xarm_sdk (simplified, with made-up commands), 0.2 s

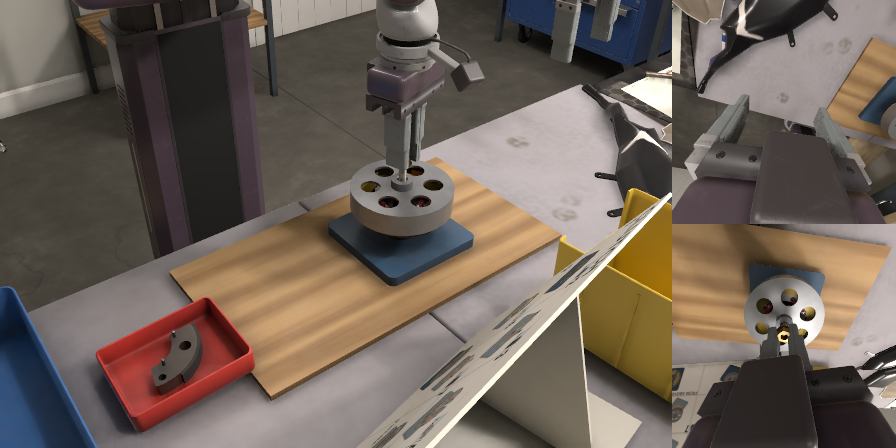R 437 56 141, 1 0 -100, -34 94 0, 16. L 403 400 193, 1 1 -100, 18 -98 -1, 94. Base. Camera 1022 -412 596, -68 42 -60, 54 84 -2
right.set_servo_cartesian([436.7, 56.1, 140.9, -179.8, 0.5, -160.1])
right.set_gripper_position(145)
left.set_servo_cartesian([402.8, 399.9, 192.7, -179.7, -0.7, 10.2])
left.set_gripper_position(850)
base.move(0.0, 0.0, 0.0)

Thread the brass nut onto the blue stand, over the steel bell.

right.set_servo_cartesian([437.0, 56.3, 134.7, -179.8, 0.5, -160.1])
right.set_gripper_position(2)
left.set_servo_cartesian([403.1, 400.0, 192.5, -179.7, -0.7, 10.2])
base.move(0.0, 0.1, 0.0)
